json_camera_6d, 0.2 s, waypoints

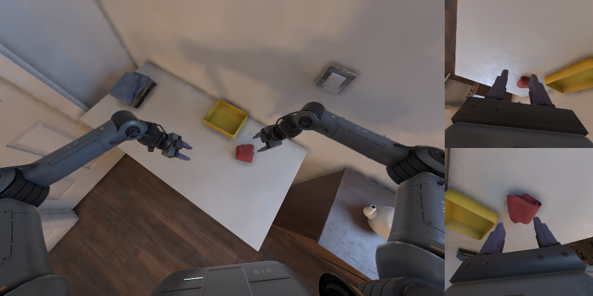R 181 -22 743, -38 29 88, 28 94 -19, 60. L -164 24 700, 50 36 79, 9 -93 36, 45. Base. Head -5 69. Camera 826, 0 -36 -93
{"right": {"position": [0.181, -0.022, 0.743], "rotation": [0.883, -0.178, 0.435, 0.282, 0.941, -0.188], "gripper": 0.060}, "left": {"position": [-0.164, 0.024, 0.700], "rotation": [-0.864, 0.107, 0.492, 0.090, -0.928, 0.360], "gripper": 0.045}, "base": [0.000, 0.000, 0.000], "head": [-0.088, 1.201]}

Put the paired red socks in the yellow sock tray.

{"right": {"position": [0.200, -0.015, 0.740], "rotation": [0.893, -0.148, 0.424, 0.249, 0.949, -0.192], "gripper": 0.060}, "left": {"position": [-0.164, 0.024, 0.700], "rotation": [-0.865, 0.109, 0.491, 0.089, -0.928, 0.362], "gripper": 0.045}, "base": [0.000, 0.000, 0.036], "head": [-0.088, 1.201]}
